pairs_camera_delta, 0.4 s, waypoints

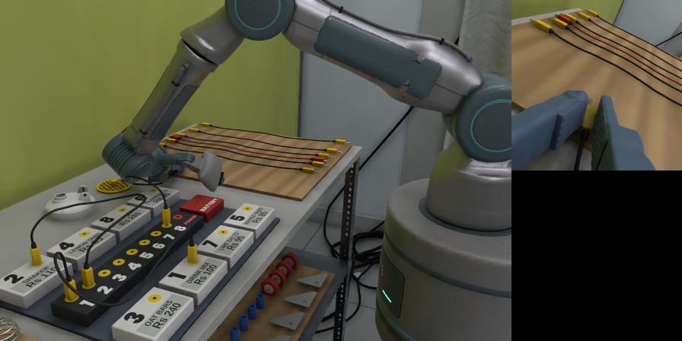R -186 -16 1136, 22 3 97, 97 -1 -22, 11. Base. Camera 1283, 0 -93 -36

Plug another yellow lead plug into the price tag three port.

position x=+11 y=-78 z=-128 rotation rx=-10.4 ry=+7.8 rz=+22.5 grip=-10 | base forward=+0 left=+0 turn_left=+0.0
